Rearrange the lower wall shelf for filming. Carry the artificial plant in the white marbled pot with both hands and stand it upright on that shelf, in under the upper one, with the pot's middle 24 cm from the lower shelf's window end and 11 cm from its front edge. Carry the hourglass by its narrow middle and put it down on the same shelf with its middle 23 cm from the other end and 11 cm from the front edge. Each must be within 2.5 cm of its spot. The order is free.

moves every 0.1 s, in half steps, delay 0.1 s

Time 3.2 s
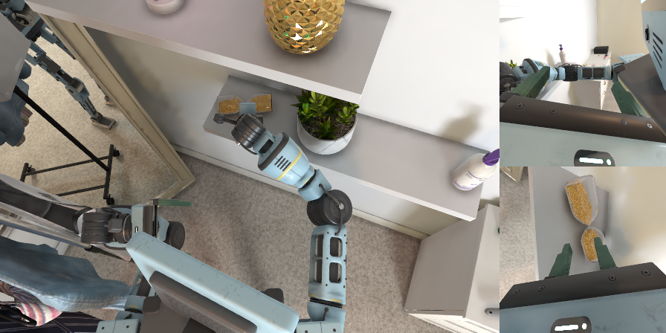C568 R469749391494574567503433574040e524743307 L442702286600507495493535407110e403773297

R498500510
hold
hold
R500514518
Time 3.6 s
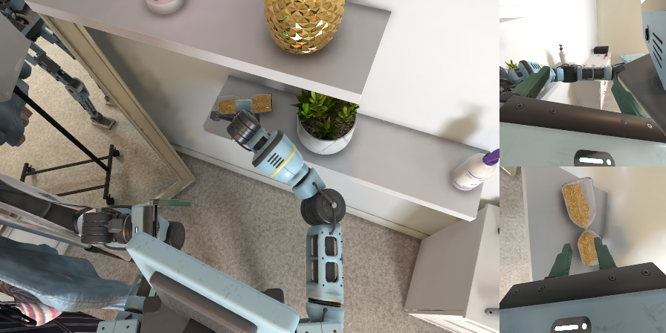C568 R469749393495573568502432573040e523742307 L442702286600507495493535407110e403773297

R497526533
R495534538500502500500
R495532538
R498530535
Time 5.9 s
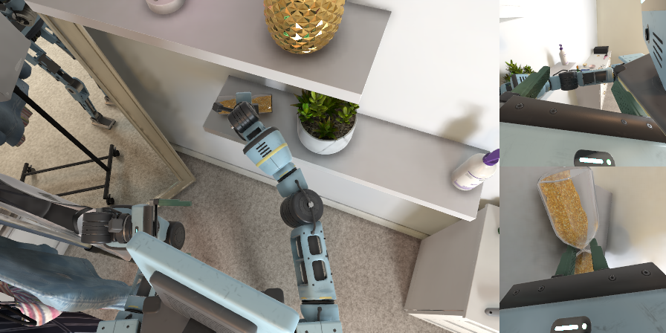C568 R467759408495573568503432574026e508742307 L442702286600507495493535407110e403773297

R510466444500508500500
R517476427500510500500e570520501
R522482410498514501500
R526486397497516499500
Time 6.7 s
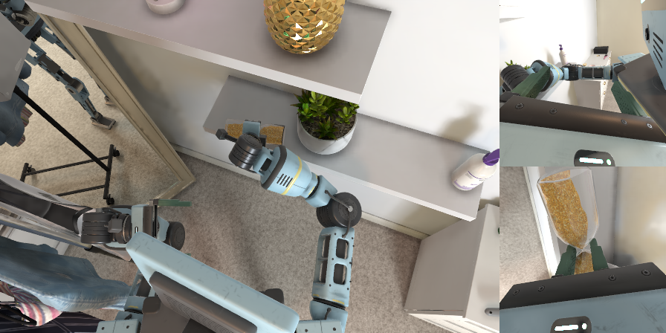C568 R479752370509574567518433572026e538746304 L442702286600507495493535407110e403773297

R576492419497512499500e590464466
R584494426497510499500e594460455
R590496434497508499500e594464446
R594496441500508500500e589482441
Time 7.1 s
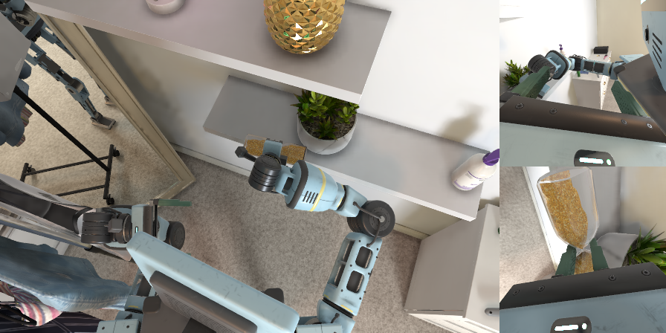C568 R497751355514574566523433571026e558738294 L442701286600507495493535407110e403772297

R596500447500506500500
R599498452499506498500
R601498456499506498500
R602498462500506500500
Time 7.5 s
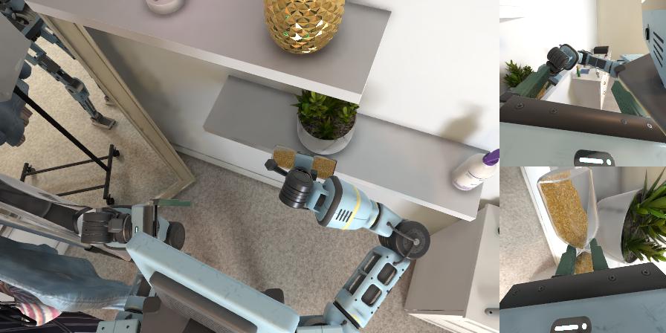C568 R519751344517574565526433570026e576740280 L442702286600507495493535407110e403773297

R603500468500504500500
R606502475500504500500
R605502482500504500500
R607504490499504498500
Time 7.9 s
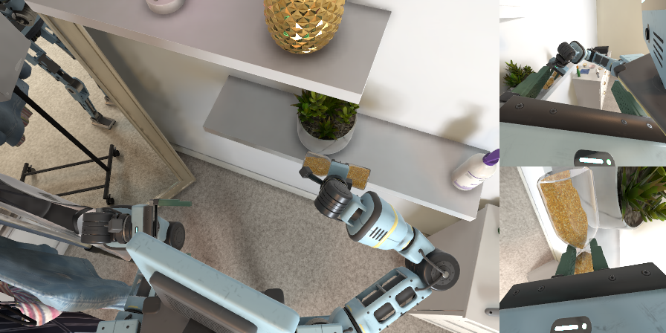C568 R541752338519575564529434569026e589743262 L442702286600507495493535407110e403773297

R607504499501504497500
R607506508
R606506518502502499500
R603506526
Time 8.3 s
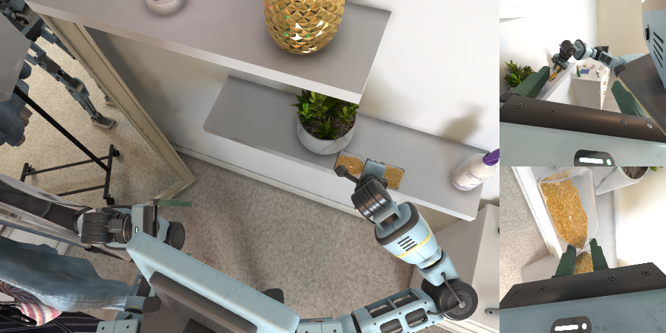C568 R565753340520574564529433568026e595745248 L442702286600507495493535407110e403773297

R603508531504502498500
R599510531
R591514530
R573520528
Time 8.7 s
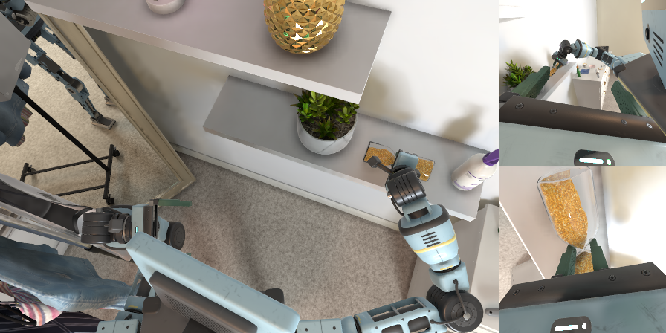C568 R587756347521574565530432568026e596746243 L442702286600507495493535407110e403773297

R546530524
R519534520
R507532514
R503522510
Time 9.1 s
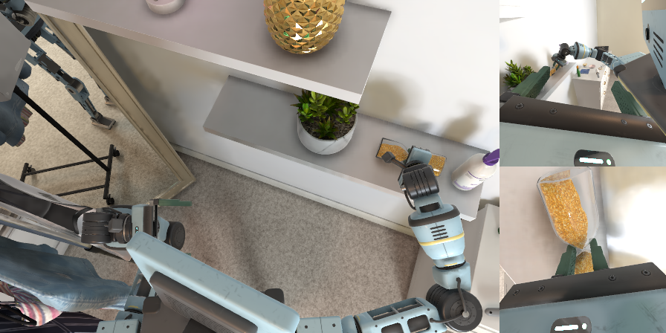C568 R594763351521573565530432567026e596747243 L442702286600507495493535407110e403773297

hold
hold
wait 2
R499500498
R499504498
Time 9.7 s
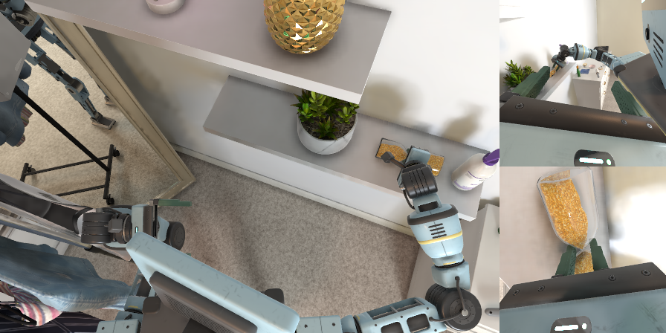C568 R594764352521573565530432567026e596748244 L442702286600507495493535407110e403773297

R500506500
R500508500
R500498500
hold
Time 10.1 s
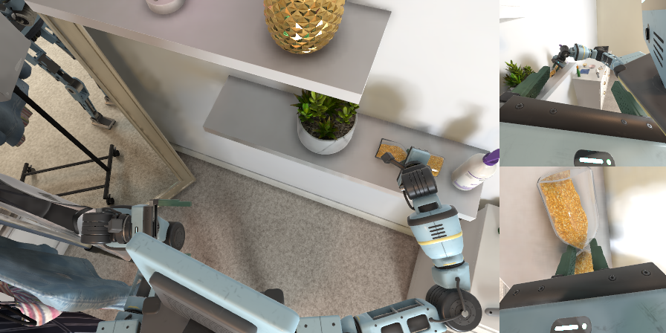C568 R594765352521573565530432567026e596748243 L442702286600507495493535407110e403773297

hold
hold
hold
hold
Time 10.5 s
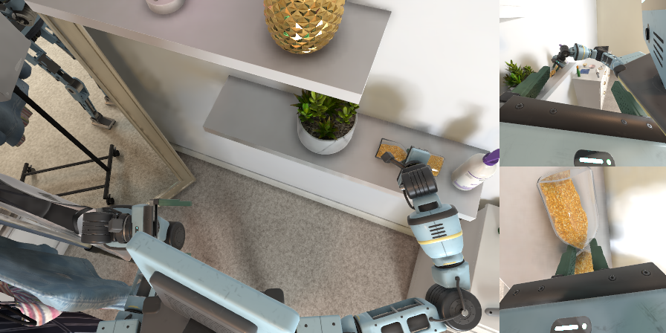C568 R594765352521573565530432567026e596748244 L442702286600507495493535407110e403773297

R500500500500500500513
hold
hold
hold
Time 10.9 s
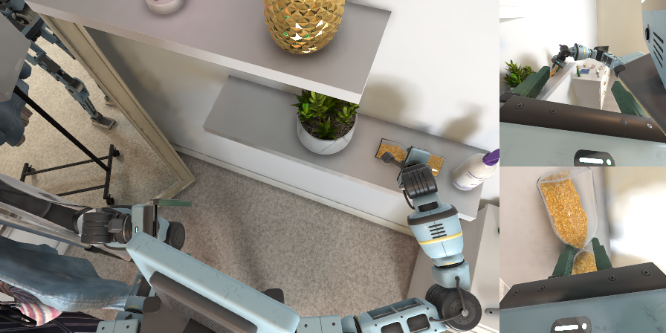C568 R594765352521573565530432567039e596748244 L442702286600507495493535407110e403773297

hold
hold
R495484485 L516506519496494500500e479514499
R490466471 L536514540491486500500e456528498
R488456463 L551522557487480500500e465534493
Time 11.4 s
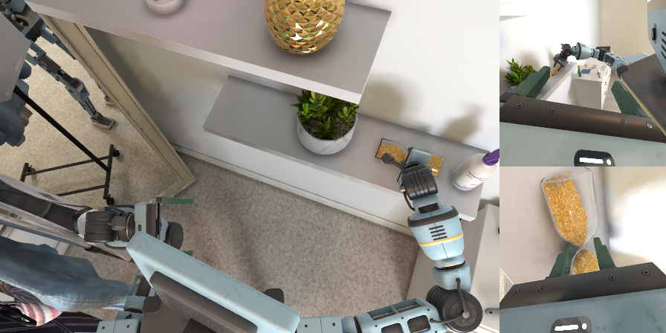C568 R593761349521573565530432567039e596747242 L446703290600507500498532405110e398776297

R485456463501500502514 L559526569484476499500e507532487
R484462472498498510500 L566532577481474498500e529532483
R479472486494496519533 L568536577484474499500e531532482
R479480502491494527500 L565540579487478500500
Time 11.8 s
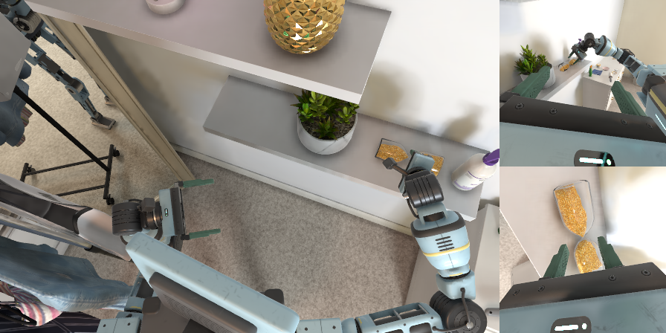C568 R589753343515576564534436569067e597746240 L460710306598508517515520403110e401782294

R477488512490494530523 L559542580487482500500
R478492518490494530500 L557546577488484499500
R475496522491494531515 L556548575490484498500
R473496523492494533500 L556552575493486499500
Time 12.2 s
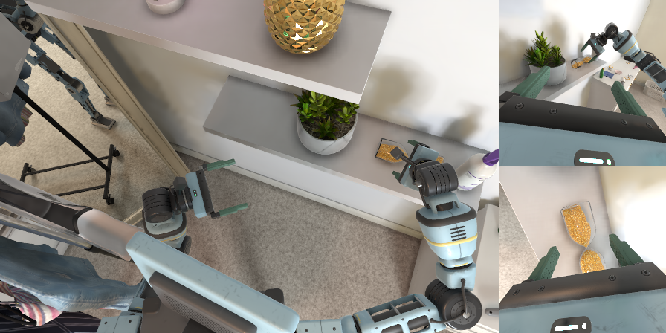C568 R584751346493581558543450575101e595745247 L473720323595510529528511405110e406788290

R470492524492494533507 L553552574493488499500
R469492527492494533500 L550554573493490499500
R466490531492494533500 L550554573494492501500
R465490533492494533500 L550554573496492500500e504500498
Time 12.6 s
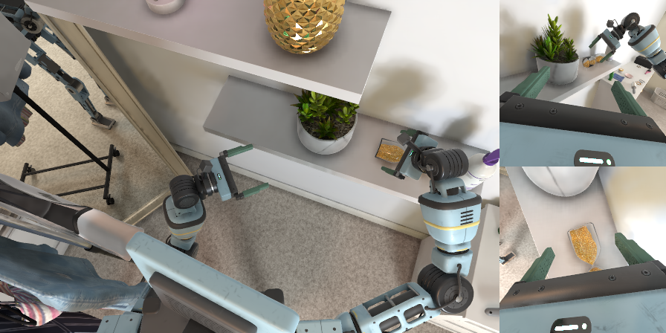C568 R577749352470580552550467580108e591745257 L485731339593512535534507406110e411791287

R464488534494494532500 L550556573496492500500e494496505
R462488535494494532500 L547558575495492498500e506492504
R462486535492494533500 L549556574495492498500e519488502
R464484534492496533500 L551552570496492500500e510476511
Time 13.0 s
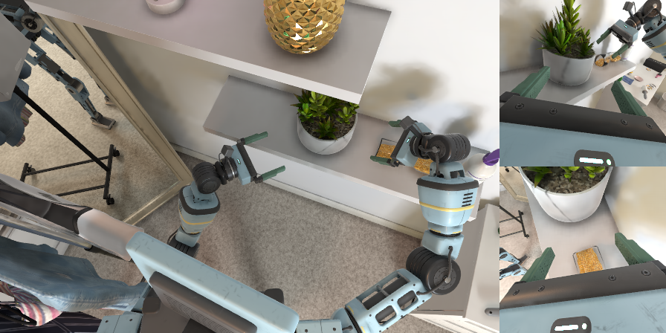C568 R568746359448572546552485584108e586745268 L496744355591513540540503408110e412789287

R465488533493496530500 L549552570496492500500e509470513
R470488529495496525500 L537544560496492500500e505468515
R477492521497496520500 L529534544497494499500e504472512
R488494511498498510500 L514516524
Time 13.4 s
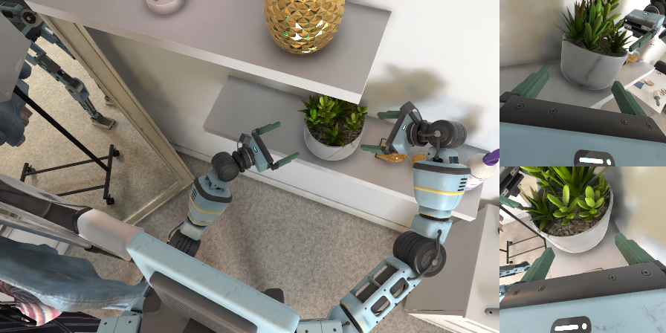C568 R561743366433562540551499586108e580744276 L505754368589514544544500410110e413783290

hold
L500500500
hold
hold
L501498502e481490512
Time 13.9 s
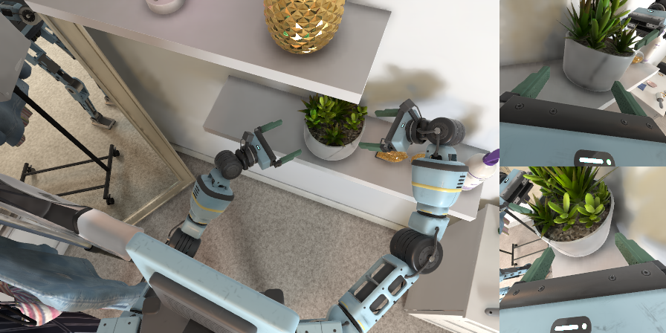C568 R561743366432562540551500586108e579743277 L505754368589514544544500410110e414782290

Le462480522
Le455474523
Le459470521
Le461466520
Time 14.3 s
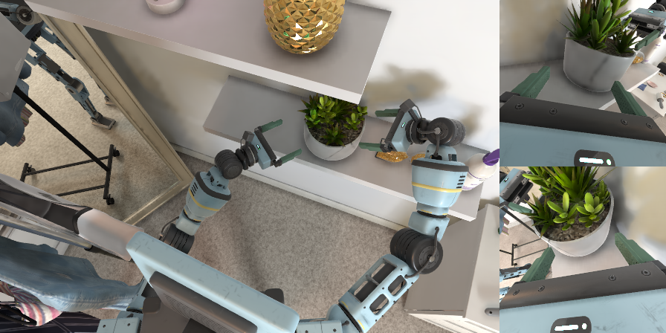C568 R561743366433562540551500586108e579743277 L505754369589514544545500410110e405777295

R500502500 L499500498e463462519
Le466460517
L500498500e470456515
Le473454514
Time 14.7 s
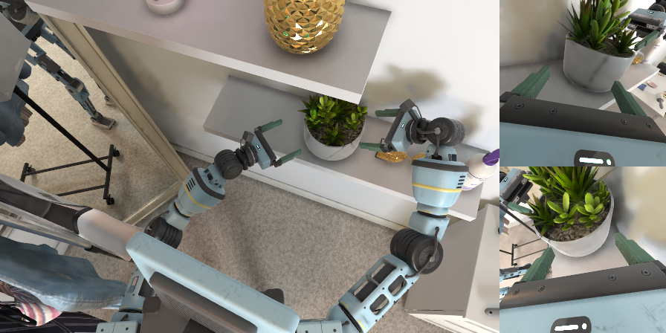C568 R561743366433562540551500586108e579744277 L505754368589514544545500410110e398768299

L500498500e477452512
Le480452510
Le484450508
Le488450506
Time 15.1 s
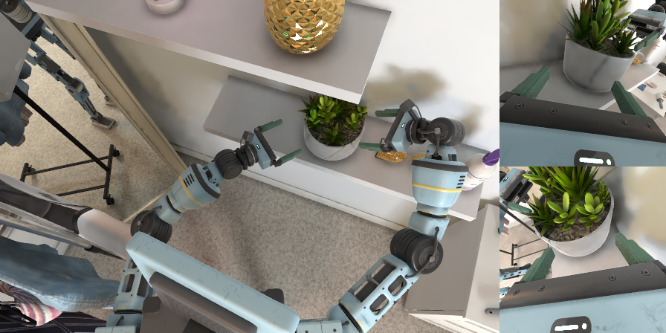C568 R561743366433562540551500586108e579744277 L505754369589514544545500410110e393757301

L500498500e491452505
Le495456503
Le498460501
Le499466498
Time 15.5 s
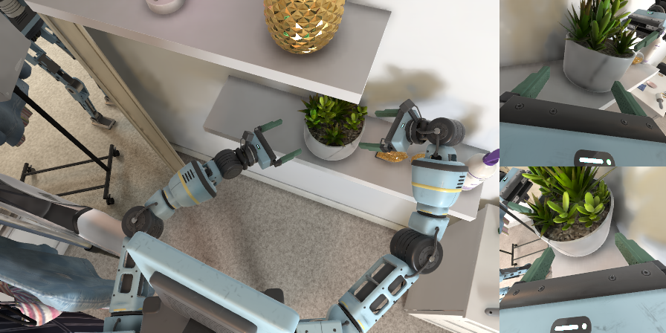C568 R561743366433562540551500586108e579744277 L505754369589514544545500410110e392748302

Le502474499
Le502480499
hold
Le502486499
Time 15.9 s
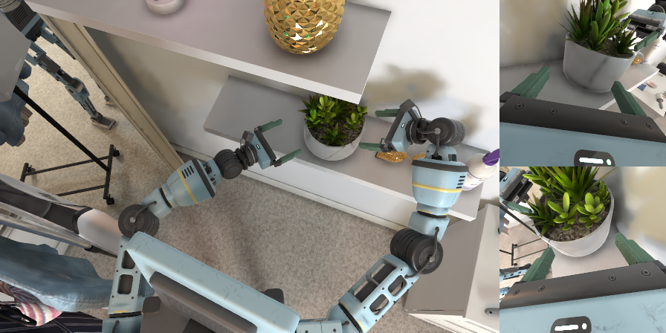C568 R561743366433562540551500586108e579744277 L505755369589514544545500410110e392743302

L502498499
R498506501500496500500 L516498496
R496514504500492500500 L533502494
R495522507499488498500 L544504494500502500500
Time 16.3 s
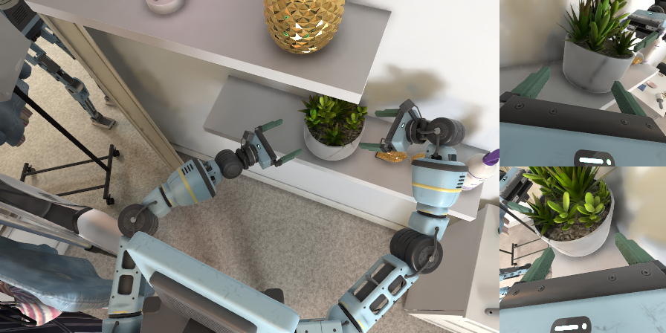C568 R561744366432562539549500587108e578744278 L508754368589514544544500410110e396742301

R496524506499486498500 L545504495
R495524507499486498500 L543504496e544508494
R494522505498488496500 L539500498500502500500e545506491
R492522506498488496500 L535500502e543514492
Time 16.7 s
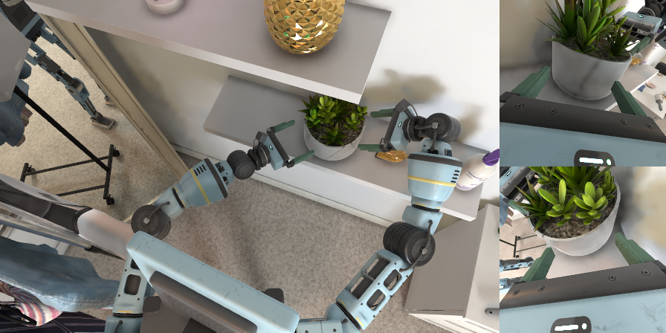C568 R560749368429563531540500592108e573743283 L517755367589514543543500410110e405744300

R488524508499488498500 L526500507
R484524508 L515502508
R480514505
R476508501
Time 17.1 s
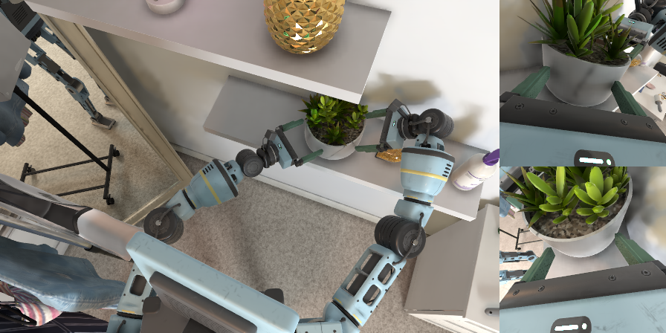C568 R557753369428564527534500594108e571744285 L522755368590514542542500409110e411747299

R468502498
R462500497
R455498496
R450498494
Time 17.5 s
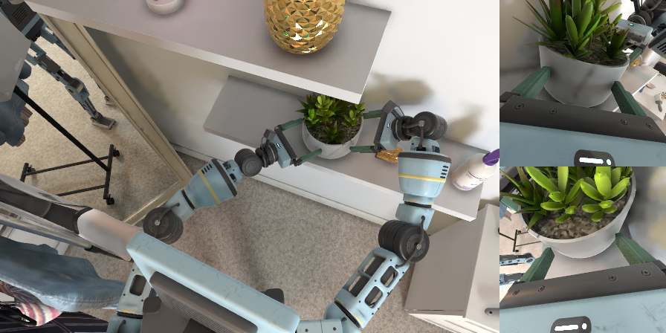C568 R554754369430565529538499593110e574747283 L520755368590514542542500409110e408747299

R445498492
R437498491
R436498492
R438500493
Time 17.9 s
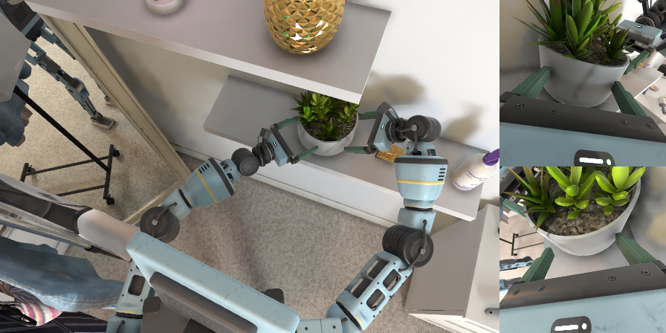C568 R550754369432565533543499590110e577748280 L518755370588514545546500411110e407745300

R442500491
L539500480
hold
hold
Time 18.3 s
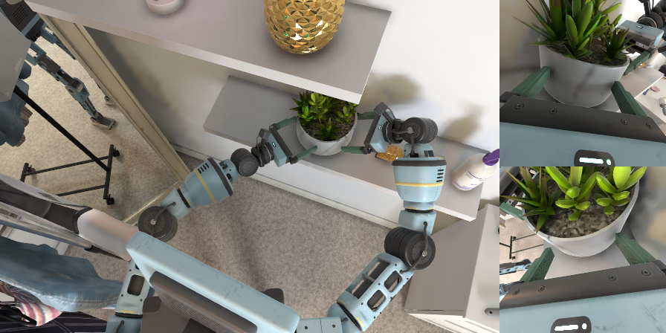C568 R549754370433566535545499589110e577749279 L517755370588513545546500411110e406745300

hold
Le536530491
hold
Le536538491
Le536546491
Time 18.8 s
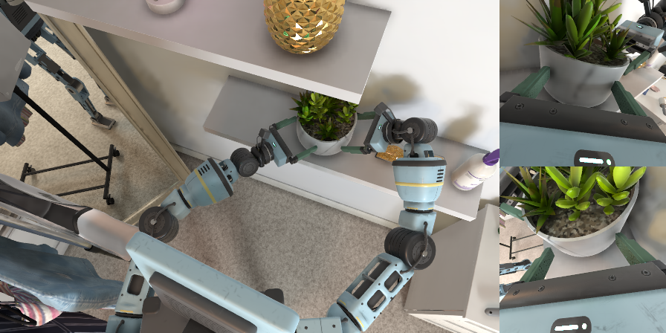C568 R549754369433566535545499589110e577749279 L517755371588513545546500411110e406748300

Le538544490
L539502480e541542488
Le542542485
Le546542484
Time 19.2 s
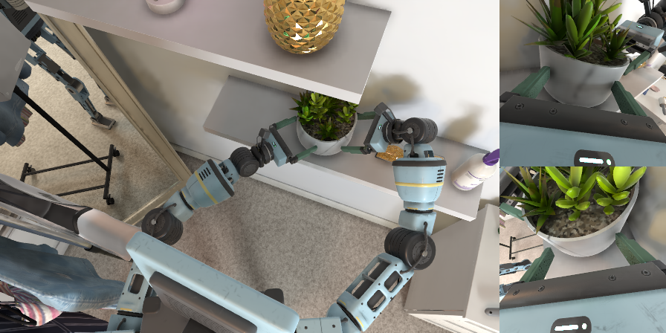C568 R549754370433566535545499589110e577749279 L517755371588513545546500411110e407755299

Le547540483
Le551536481
Le553532480
L539504480e554528477
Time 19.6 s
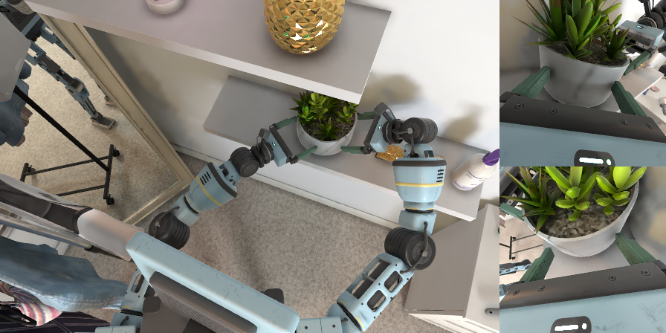C568 R549754370433566535545499589110e577749279 L517754370588513545546500411110e411764297

Le551518481
hold
hold
R446500491500480504500
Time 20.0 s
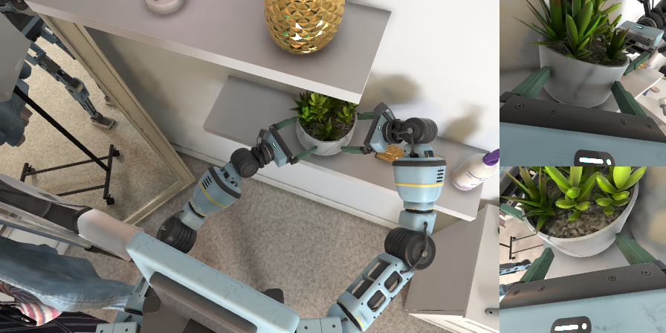C568 R549754369433566535545499589110e577749279 L517754370588513546546500411110e413768296

R445498494500488504500
R445498494500492504500
R447498493501492506500
R449500497501488506500
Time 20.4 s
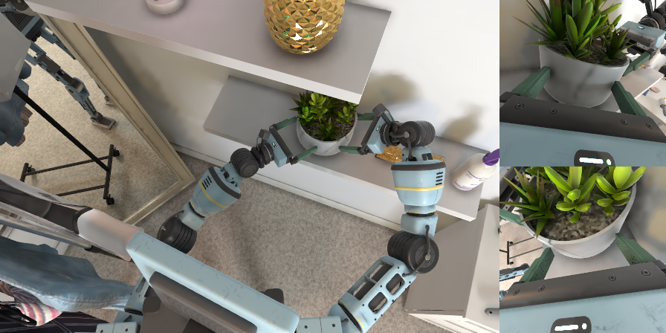C568 R548754369437566541553499585110e580750276 L517754370588512546546500411110e413768296

hold
R451500500
hold
R453498499 L539502480
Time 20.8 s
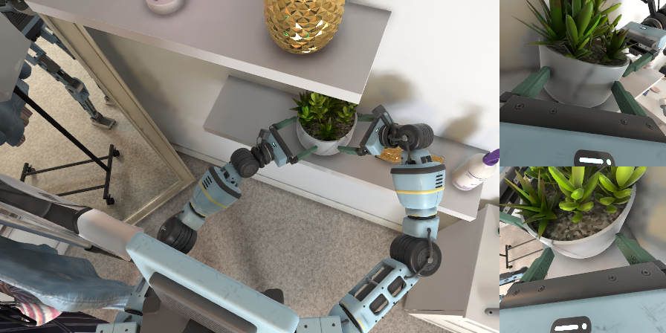C568 R548754369437566542554499584110e580750275 L517754370588512546546500411110e413768296

R450490498 L538490478
R450476498 L537474479
R445456499 L534454478
R439440495 L528438475
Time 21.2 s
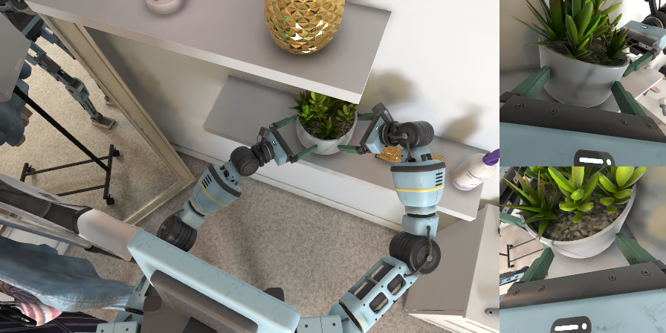C568 R548751370437566541555500584110e579748277 L517751371588514546546499411110e413765297

R423444499 L511440477
R407456507 L495452487
R396472517e464486536 L483470497
R389484520 L478480500
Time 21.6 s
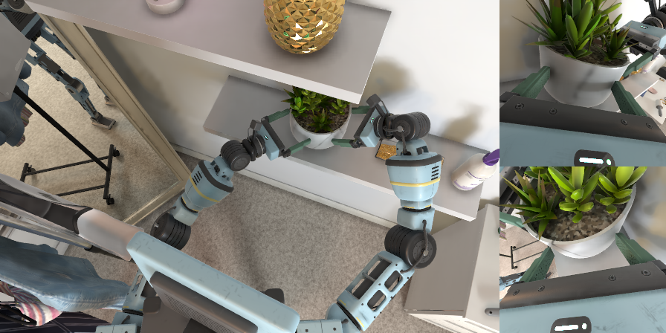C568 R539743372437566540554501584110e575744281 L508743373588515546547499412110e407762299

R388488518 L477486498
R394492516 L479490495
R403490513 L492488493
R419492508 L505488488
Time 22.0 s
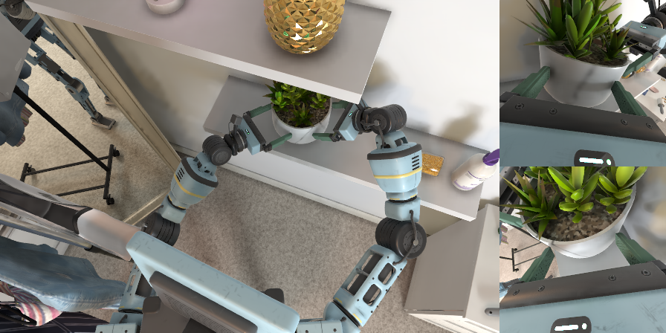C568 R527743376437567540554501584110e570743286 L496743378587515547547499412110e399765299

R436492501 L522488482
hold
hold
hold
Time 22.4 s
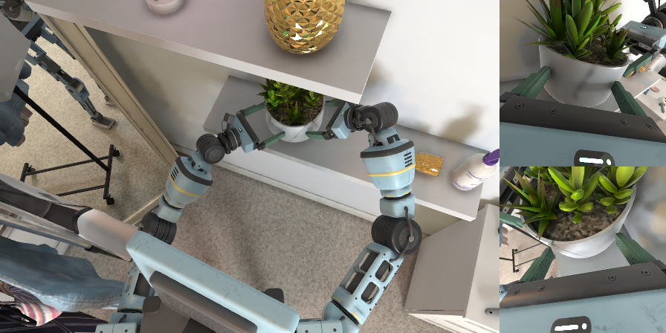C568 R524743377437567540554501584110e569743287 L493743378587515547548499412110e398765299

hold
hold
R454490494 Le542502494
Le555512490
Le559514488
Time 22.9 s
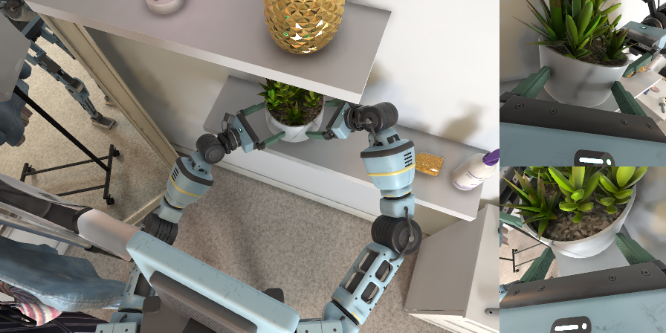C568 R524743377437567539553501585110e569744287 L493743378587515547548499412110e400768299

Le561508487
Le560506485
L542490477e560502485
Le554496486
